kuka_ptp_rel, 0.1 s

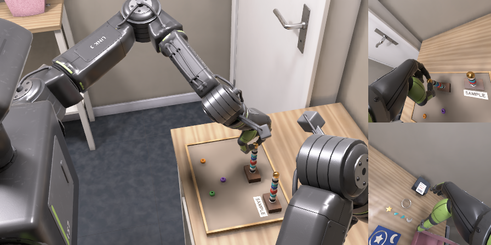R joints 93 36 -58 89 -117 98 -137, 572 -195 305, 0 0 -100, 100 0 0, 96, tips 15 -12 123, 21 106 124, 4 106 125, -13 107 122, -28 104 102. L joints 109 37 -115 108 64 -82 108, 520 186 116, 0 0 -100, -84 -54 0, 2, tips 17 -34 106, 19 -58 108, 6 -44 64, -10 -42 58, -21 -41 52. Torso joints 358. Base. Camera 271 -485 853, 9 73 -67, 98 -17 -5

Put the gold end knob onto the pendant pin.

R: PTP_REL {A1 0.14, A2 -0.07, A3 0.01, A4 -0.15, A5 0.05, A6 0.08, A7 -0.07}
L: PTP_REL {A1 0.48, A2 3.68, A3 -0.49, A4 0.64, A5 0.12, A6 8.26, A7 -12.32}
L: GRIP(0.0)
SET_torso({t1 -1.1})
